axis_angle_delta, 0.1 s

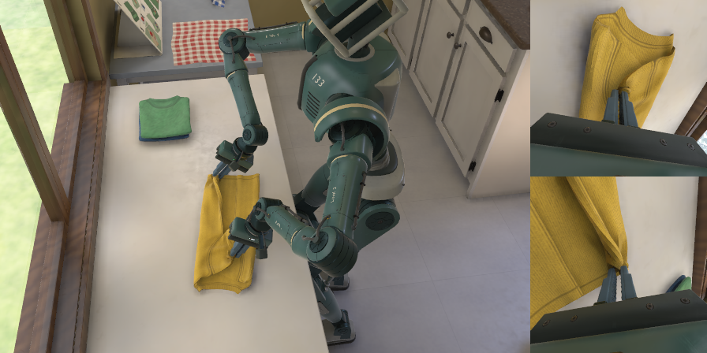R 405 -19 786, 57 -3 -82, 82 -2 57, 9. L 337 291 791, 44 -3 -90, 90 -3 44, 5. Base. Camera 255 1209 2053, 0 -69 -72, -100 0 0

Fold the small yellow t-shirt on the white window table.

right position: -0.1 0.0 0.1; gripper: 1.9
left position: -0.1 0.0 0.1; rotation: 0.00 1.00 0.00 0.5; gripper: 1.9
base: 0.0 0.0 0.0
